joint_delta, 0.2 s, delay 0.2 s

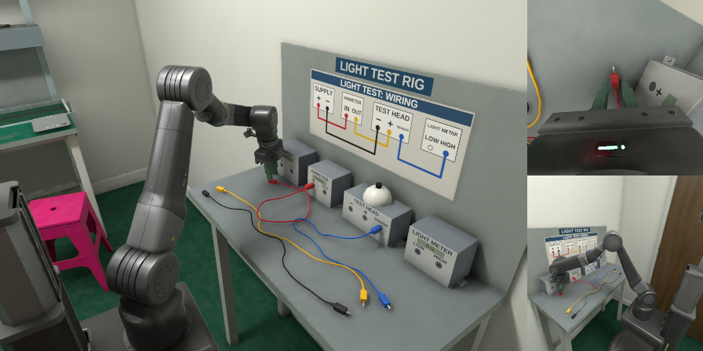R joints -38 43 69 -2 60 -77, 579 319 903, 12 6 -99, 89 44 14, 24. Torso joints 376. Base. Camera 16 -673 1537, 41 77 -49, 87 -49 -4

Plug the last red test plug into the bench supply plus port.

R500520510499472501488 B500500500
